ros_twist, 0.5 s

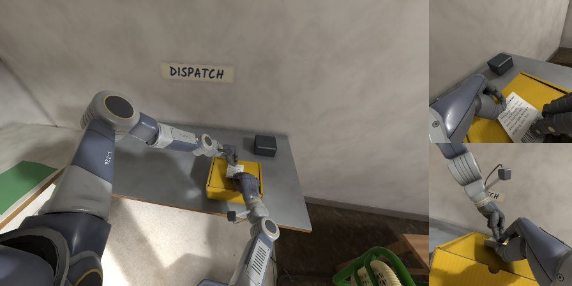R 518 -4 127, 65 47 -60, 69 -6 72, 0, tips 16 41 123, 17 52 125, 6 45 63, -10 43 56, -22 42 51. L 607 5 119, -5 -35 -93, -90 42 -11, 0, tips 16 -41 123, 19 -51 125, 7 -44 68, -10 -41 60, -21 -41 54. Base. Head 10 42. Camera 113 16 687, 73 13 -67, 17 -98 0

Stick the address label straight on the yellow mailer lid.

right_twist: {linear: {x: 0.001, y: -0.001, z: -0.001}, angular: {x: 0.00, y: 0.00, z: 0.00}}
right_gripper: {position: 0.000}
right_thumb: {thumb_x: -0.001, thumb_y: -0.005, thumb_z: 0.002}
right_index: {index_x: -0.001, index_y: 0.007, index_z: 0.003}
right_middle: {middle_x: 0.000, middle_y: 0.000, middle_z: 0.000}
right_ring: {ring_x: 0.000, ring_y: 0.000, ring_z: 0.000}
right_little: {little_x: 0.000, little_y: 0.000, little_z: 0.000}
left_twist: {linear: {x: 0.001, y: 0.000, z: -0.002}, angular: {x: 0.00, y: 0.00, z: 0.00}}
left_gripper: {position: 0.000}
left_thumb: {thumb_x: -0.001, thumb_y: -0.003, thumb_z: -0.002}
left_index: {index_x: 0.000, index_y: 0.000, index_z: 0.000}
left_middle: {middle_x: 0.000, middle_y: 0.000, middle_z: -0.008}
left_ring: {ring_x: 0.000, ring_y: -0.002, ring_z: -0.008}
left_little: {little_x: -0.001, little_y: -0.004, little_z: -0.006}
cmd_vel: {linear: {x: 0.000, y: 0.000}, angular: {z: 0.000}}
head: {pan: 0.00, tilt: 0.00}
